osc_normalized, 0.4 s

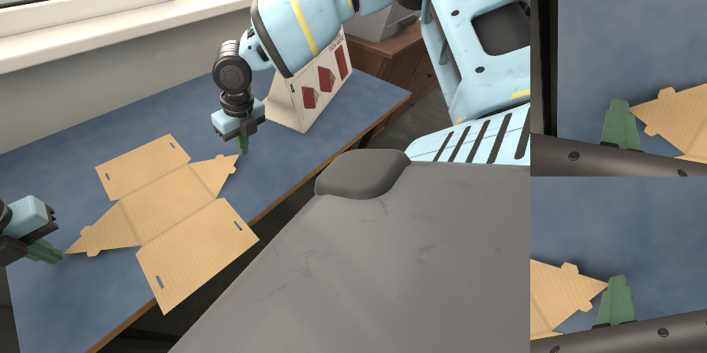R 507 -315 27, 0 0 -100, -14 -99 0, 0. L 567 106 26, -1 0 -100, -14 -99 0, 0. Base. Camera 193 -55 428, 42 -46 -79, -74 -67 0

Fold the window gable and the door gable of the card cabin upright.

[0.007, 0.031, -0.052, 0.000, 0.000, 0.000, 1.00, -0.008, -0.023, -0.049, 0.007, 0.000, 0.001, 0.98, 0.000, 0.000, 0.000]
